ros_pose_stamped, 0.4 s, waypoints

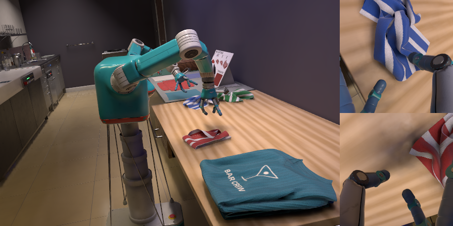R 430 -146 895, -1 1 -100, -93 -37 1, 30, tips 0 -22 123, 95 0 110, 0 21 123, -95 0 110. L 388 464 897, 40 -61 -68, 38 -57 73, 49, tips 0 31 123, 96 0 108, 0 -31 123, -96 0 108. Base. Camera 176 -1625 1357, 3 96 -29, 99 -7 -11
right_pose: {position: {x: 0.4302, y: -0.1458, z: 0.8951}, orientation: {x: -0.827, y: 0.562, z: 0.008, w: 0.002}}
right_gripper: {position: 0.0296}
right_thumb: {thumb_x: 0.0000, thumb_y: -0.0216, thumb_z: 0.1233}
right_index: {index_x: 0.0949, index_y: 0.0000, index_z: 0.1098}
right_middle: {middle_x: 0.0000, middle_y: 0.0214, middle_z: 0.1234}
right_ring: {ring_x: -0.0950, ring_y: 0.0000, ring_z: 0.1097}
left_pose: {position: {x: 0.3880, y: 0.4641, z: 0.8972}, orientation: {x: 0.879, y: 0.263, z: 0.113, w: 0.382}}
left_gripper: {position: 0.0493}
left_thumb: {thumb_x: 0.0000, thumb_y: 0.0314, thumb_z: 0.1235}
left_index: {index_x: 0.0963, index_y: 0.0000, index_z: 0.1080}
left_middle: {middle_x: 0.0000, middle_y: -0.0313, middle_z: 0.1235}
left_ring: {ring_x: -0.0964, ring_y: 0.0000, ring_z: 0.1084}
base: {forward: 0.0000, left: 0.0000, turn_left: 0.000}

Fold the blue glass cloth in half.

right_pose: {position: {x: 0.4303, y: -0.1457, z: 0.8950}, orientation: {x: -0.827, y: 0.562, z: 0.008, w: 0.002}}
right_gripper: {position: 0.0295}
right_thumb: {thumb_x: 0.0000, thumb_y: -0.0213, thumb_z: 0.1233}
right_index: {index_x: 0.0966, index_y: 0.0000, index_z: 0.1082}
right_middle: {middle_x: 0.0000, middle_y: 0.0222, middle_z: 0.1234}
right_ring: {ring_x: -0.0974, ring_y: 0.0000, ring_z: 0.1082}
left_pose: {position: {x: 0.3809, y: 0.4662, z: 0.8947}, orientation: {x: 0.885, y: 0.253, z: 0.103, w: 0.376}}
left_gripper: {position: 0.0495}
left_thumb: {thumb_x: 0.0000, thumb_y: 0.0320, thumb_z: 0.1235}
left_index: {index_x: 0.0964, index_y: 0.0000, index_z: 0.1080}
left_middle: {middle_x: 0.0000, middle_y: -0.0314, middle_z: 0.1234}
left_ring: {ring_x: -0.0966, ring_y: 0.0000, ring_z: 0.1085}
base: {forward: -0.0001, left: 0.0000, turn_left: 0.000}
